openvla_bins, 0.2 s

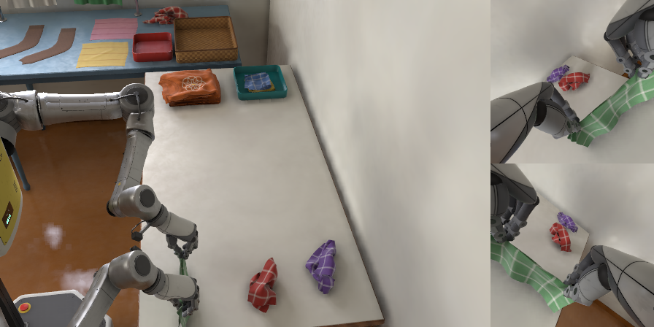R -163 373 1326, -2 73 68, 99 -10 13, 0, tips 17 40 135, 25 53 135, 7 53 136, -11 51 131. L -178 261 1449, -2 74 68, -100 -2 -1, 0, tips 17 -42 135, 21 -56 136, 5 -52 136, -11 -52 132. Base. Camera 1288, 2 -74 -68

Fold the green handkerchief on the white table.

127 113 130 128 127 127 0 128 128 128 128 128 128 128 128 128 128 128 128 127 113 130 128 127 127 0 128 128 128 128 128 128 128 128 128 128 128 128 128 128 128
